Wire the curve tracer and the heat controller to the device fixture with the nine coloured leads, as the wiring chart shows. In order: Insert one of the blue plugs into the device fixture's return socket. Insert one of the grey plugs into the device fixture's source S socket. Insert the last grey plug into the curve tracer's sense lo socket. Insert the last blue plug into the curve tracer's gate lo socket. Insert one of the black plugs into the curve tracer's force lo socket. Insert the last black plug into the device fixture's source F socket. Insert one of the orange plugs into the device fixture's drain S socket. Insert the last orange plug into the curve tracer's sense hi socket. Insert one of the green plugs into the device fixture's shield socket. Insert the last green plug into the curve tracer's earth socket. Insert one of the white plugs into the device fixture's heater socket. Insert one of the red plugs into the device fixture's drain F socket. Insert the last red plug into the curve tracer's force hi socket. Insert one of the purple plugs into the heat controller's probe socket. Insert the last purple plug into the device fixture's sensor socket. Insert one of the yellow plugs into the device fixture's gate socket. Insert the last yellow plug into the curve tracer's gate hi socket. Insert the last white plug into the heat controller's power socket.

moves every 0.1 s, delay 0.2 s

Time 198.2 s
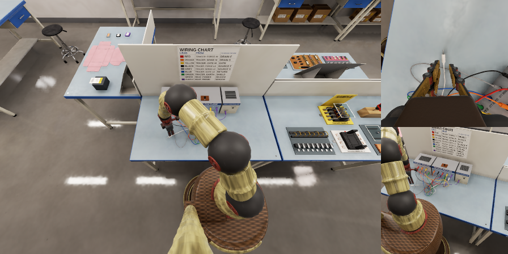C564 R459751362500600500452500588026e493592318 E500563

hold
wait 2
R500498498
hold
hold
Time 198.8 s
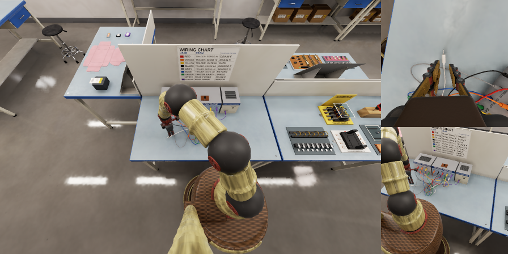C564 R459751362500600500452500588026e493592318 E500563

hold
R503507498500500500495
R505517497
R505526497
R502527500
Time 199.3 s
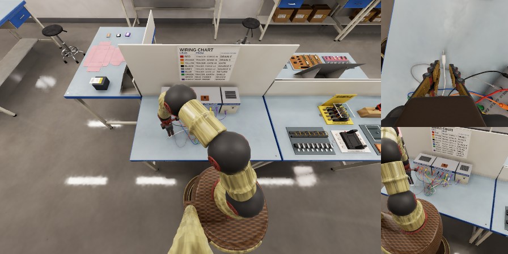C564 R459753361500600500452500588026e492595319 E500563

R502523499
R501515499
R501507499
R501503498501500500479
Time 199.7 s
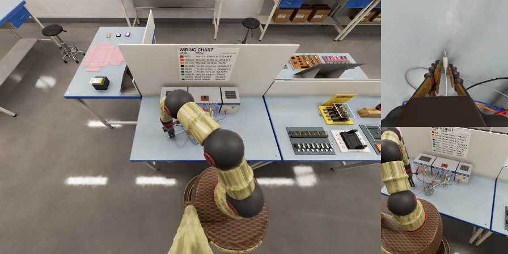C564 R460765361500600500452501588021e490603321 E500563

hold
R501503499500500501500
hold
hold
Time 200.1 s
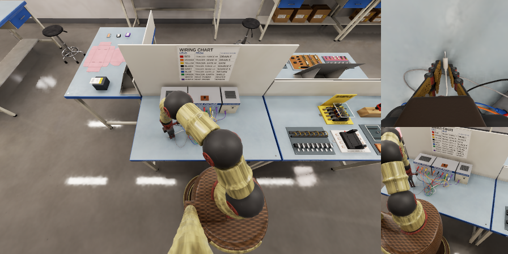C563 R460765362501600500453500588021e489603322 E500563

hold
hold
hold
hold
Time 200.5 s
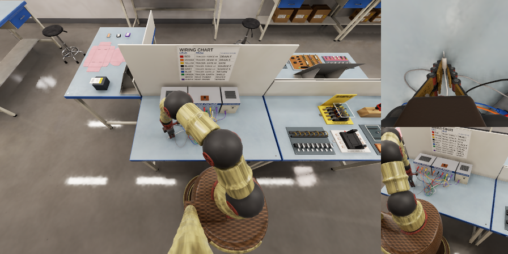C563 R460765361501600500453501588012e489604322 E500563

hold
hold
hold
R500490500
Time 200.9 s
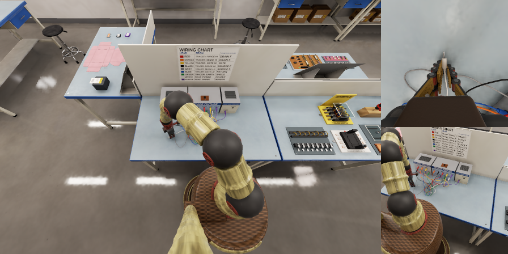C563 R460765361501600500453501588011e489604322 E500563

R500476500
R501459500500503501500
R504448499500507500500
R513449501500512500500
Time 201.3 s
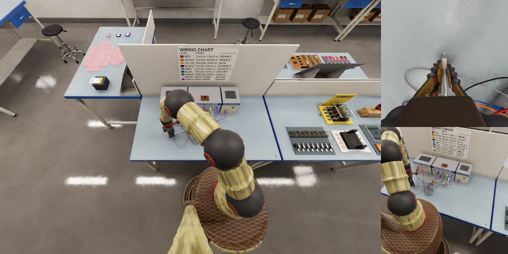C564 R460759361500600500453500588011e492595319 E500563

R526457504499517500500
R539472509499521500500
R548485512499524500500
R553494512499525500500
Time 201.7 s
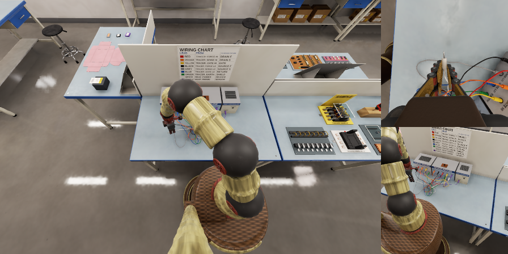C563 R467740363499600501472499596011e502581317 E500563

R554496512500524500500
R554498511500524499500
R554498511500524499500
R553498512500524499500
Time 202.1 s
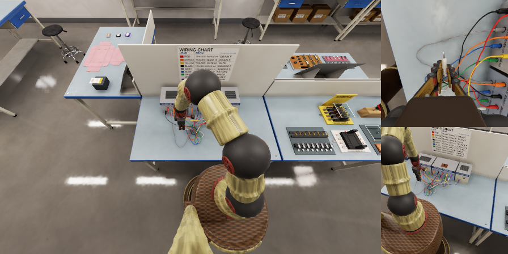C564 R489738368498600500508500600011e515577321 E500563

R553498512500524500500
R553498512500524500500
R554498512501524499500
R553498511501524499500
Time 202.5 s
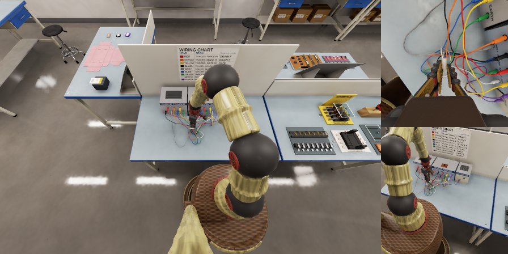C564 R511738374497600500543501590011e528577325 E500563

R553498511500524499500
R553498512500524499500
R553498512501524500500
R553498511501524500500
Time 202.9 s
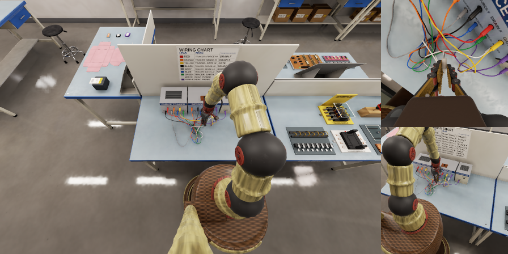C564 R534738379498600501572501569011e542577327 E500563

R553498511500524499500
R553499512500524499500
R553499512501523499500
R554499512501522499500
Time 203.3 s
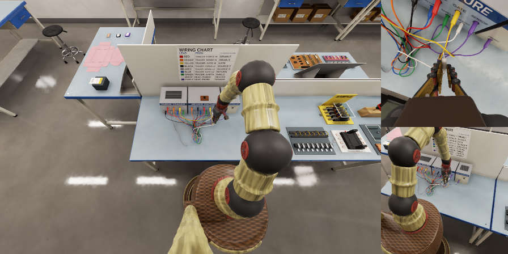C564 R556738385498600502592501539011e555579329 E500563

R553499512501520499500
R553501513500515499500
R550504514500510499500
R536510521501505499500
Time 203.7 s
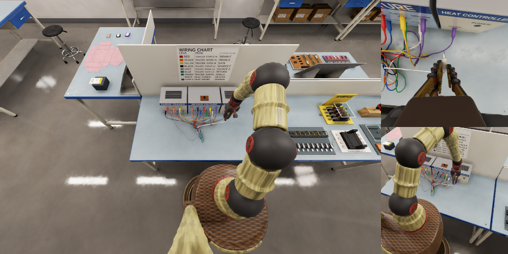C564 R578738390499600503600501508011e568583331 E500563

R519515527501502498500
R506511525
R500504518
R499499508
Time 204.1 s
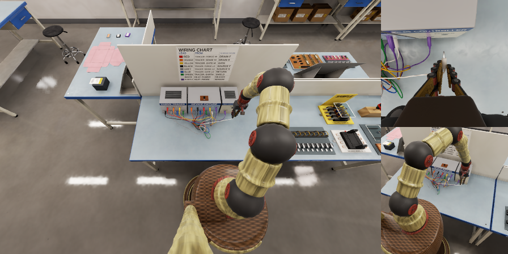C564 R591744400500600503600500501011e573593336 E500563

hold
hold
hold
hold
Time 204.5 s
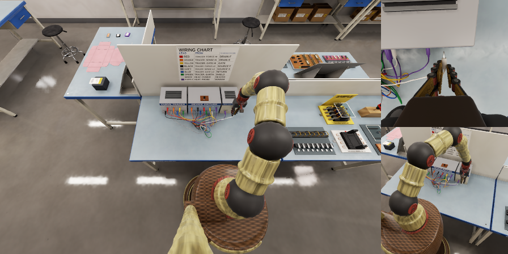C564 R592745403501600504600499501011e573594336 E500563

hold
R499497504
R499496508
R499497509
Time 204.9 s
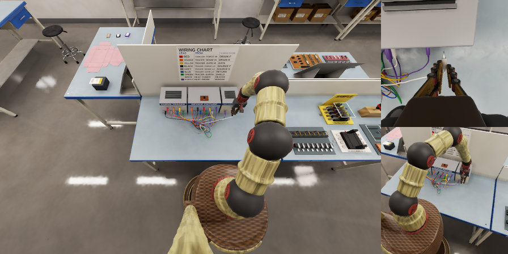C564 R592745403500600504600499501011e573594337 E500563

R500498507
R500498506
R500498505
hold
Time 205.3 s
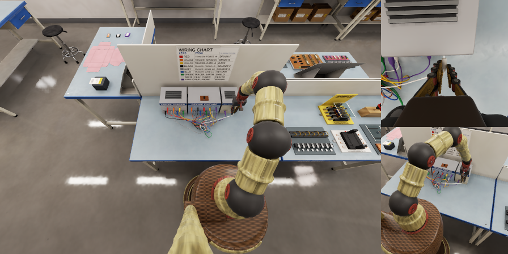C564 R591744407501600503600499501011e572596338 E500563

R500498502
hold
hold
R499497506
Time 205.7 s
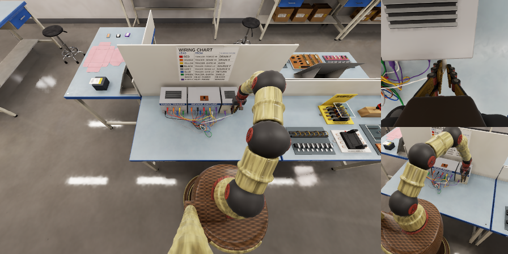C564 R591744409501600503600499501011e572596339 E500563

R499495512
R499494515
R499493514
R500495508
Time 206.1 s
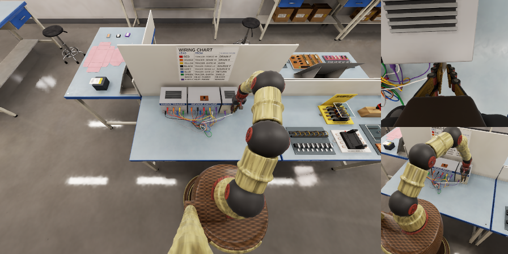C564 R591744411500600502600499501011e572598340 E500563

R500498500
R500498498
R499498499501500500500
hold
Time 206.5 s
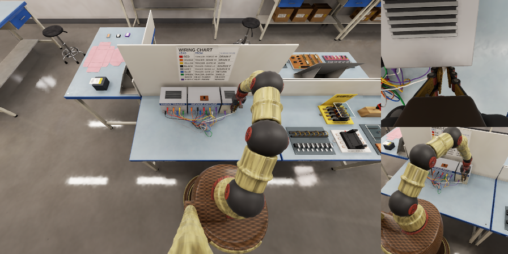C564 R591744412501600503600499501011e572598340 E500563

hold
R499498499500500501515
hold
hold
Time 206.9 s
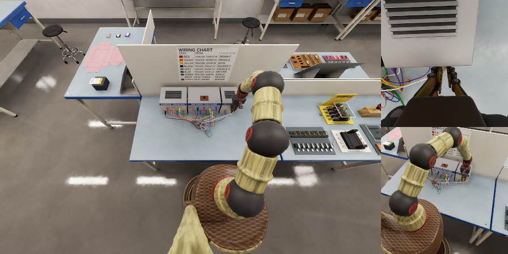C564 R591744411500600503600500501011e572598340 E500563

hold
hold
hold
R500493495
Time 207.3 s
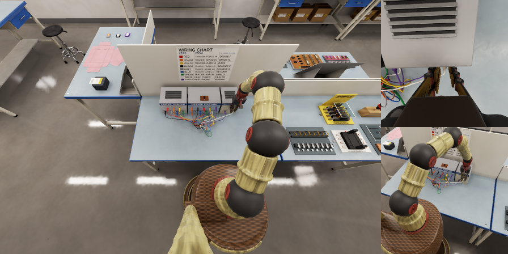C564 R591744411500600503600500501026e572598339 E500563

R500483490
R499475480
R499472466
R498475454
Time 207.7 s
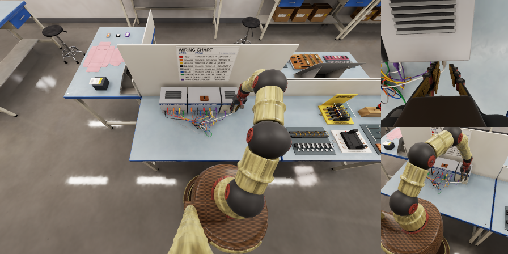C564 R591739407500600504600500501026e572591335 E500563

R497479450
R497483448499500500524
R497484448
R497485451499500500500
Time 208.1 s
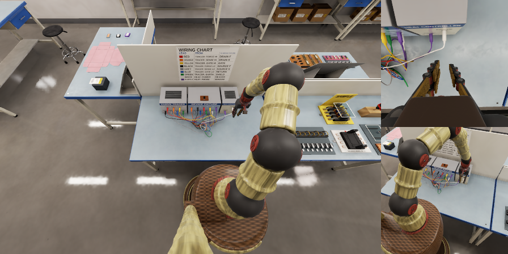C564 R590730387500600504600500501026e572576325 E500563

R497487456
R497490465
R498492476
R499495486
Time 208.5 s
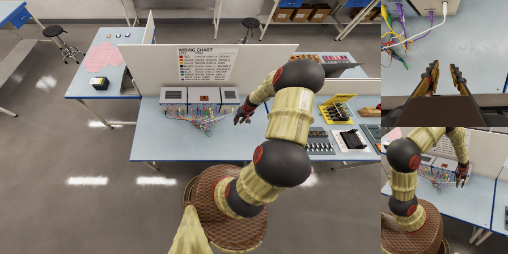C564 R589724369500600504600500501039e571566315 E500563

R500498494
hold
hold
hold
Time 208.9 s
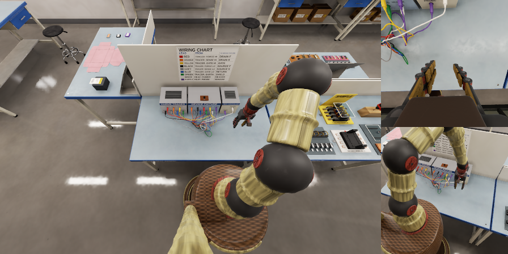C564 R589724365500600503600500501050e571564313 E500563

hold
hold
R498498498
hold
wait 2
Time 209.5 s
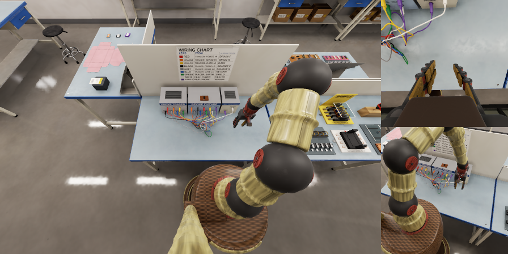C564 R589724365500600503600500501050e571564313 E500563

hold
hold
hold
R499498499
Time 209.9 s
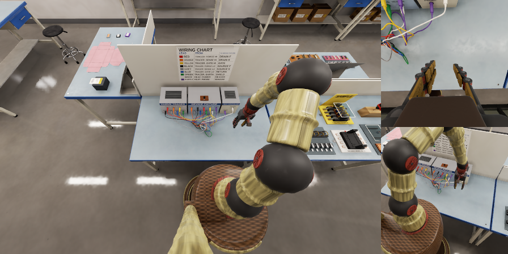C564 R589724365500600503600500501050e571564313 E500563

hold
hold
hold
hold
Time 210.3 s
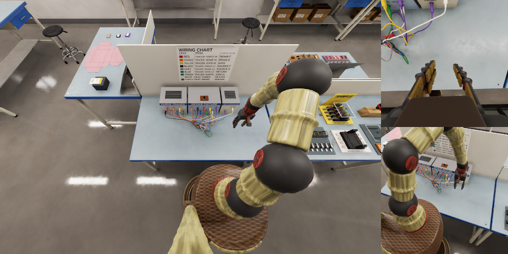C564 R589723365500600503600500501050e571564313 E500563

done
